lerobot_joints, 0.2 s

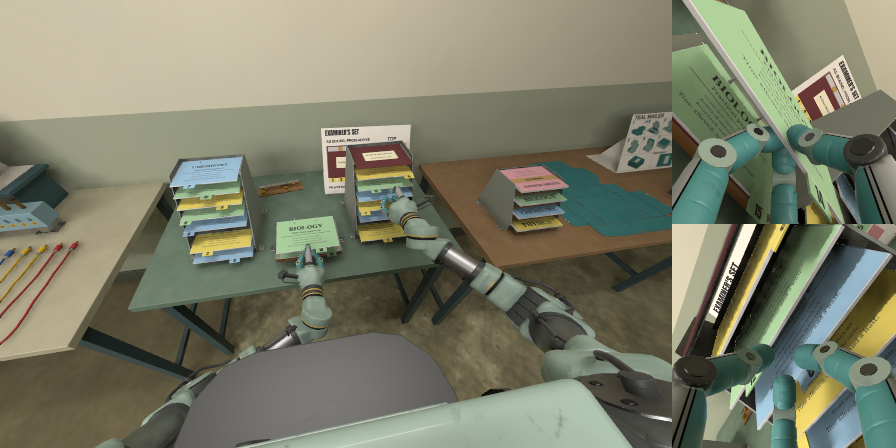R joints 30 41 -43 95 -8 -42 -97, 678 -305 202, 98 0 -21, -21 1 -98, 18, tips 0 -17 147, 14 9 146, -14 9 146. L joints 20 8 -64 83 -49 -71 -66, 562 6 110, 100 0 -4, 4 0 100, 0, tips 0 10 146, 5 -3 145, -4 -3 146. Torso joints 483. Base. Head -9 47. Camera 104 -15 718, 67 -11 -73, -16 -99 0
{"right_j1.pos": 29.5, "right_j2.pos": 41.3, "right_j3.pos": -43.3, "right_j4.pos": 94.6, "right_j5.pos": -8.3, "right_j6.pos": -42.5, "right_j7.pos": -97.0, "right_grip.pos": 12, "right_thumb_x.pos": 0.0, "right_thumb_y.pos": -16.6, "right_thumb_z.pos": 146.7, "right_index_x.pos": 14.3, "right_index_y.pos": 8.8, "right_index_z.pos": 146.4, "right_middle_x.pos": -14.4, "right_middle_y.pos": 8.8, "right_middle_z.pos": 146.3, "left_j1.pos": 20.0, "left_j2.pos": 7.9, "left_j3.pos": -63.9, "left_j4.pos": 83.1, "left_j5.pos": -49.4, "left_j6.pos": -71.1, "left_j7.pos": -66.3, "left_grip.pos": 0, "left_thumb_x.pos": 0.0, "left_thumb_y.pos": 10.5, "left_thumb_z.pos": 145.5, "left_index_x.pos": 5.1, "left_index_y.pos": -2.6, "left_index_z.pos": 145.4, "left_middle_x.pos": -4.3, "left_middle_y.pos": -2.6, "left_middle_z.pos": 145.9, "t1.pos": 483.2, "forward.pos": 0.0, "left.pos": 0.0, "turn_left.pos": 0.0, "pan.pos": -9.2, "tilt.pos": 47.0}

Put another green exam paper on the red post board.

{"right_j1.pos": 29.5, "right_j2.pos": 41.1, "right_j3.pos": -43.4, "right_j4.pos": 94.8, "right_j5.pos": -8.2, "right_j6.pos": -42.9, "right_j7.pos": -97.0, "right_grip.pos": 13, "right_thumb_x.pos": 0.0, "right_thumb_y.pos": -16.7, "right_thumb_z.pos": 146.7, "right_index_x.pos": 14.5, "right_index_y.pos": 8.8, "right_index_z.pos": 146.4, "right_middle_x.pos": -14.3, "right_middle_y.pos": 8.8, "right_middle_z.pos": 146.4, "left_j1.pos": 19.9, "left_j2.pos": 8.1, "left_j3.pos": -63.9, "left_j4.pos": 83.4, "left_j5.pos": -49.5, "left_j6.pos": -71.1, "left_j7.pos": -66.3, "left_grip.pos": 29, "left_thumb_x.pos": 0.0, "left_thumb_y.pos": -18.1, "left_thumb_z.pos": 125.2, "left_index_x.pos": -27.9, "left_index_y.pos": 16.0, "left_index_z.pos": 110.5, "left_middle_x.pos": 29.8, "left_middle_y.pos": 17.2, "left_middle_z.pos": 109.7, "t1.pos": 483.2, "forward.pos": -0.2, "left.pos": 0.0, "turn_left.pos": 0.0, "pan.pos": -9.2, "tilt.pos": 47.0}
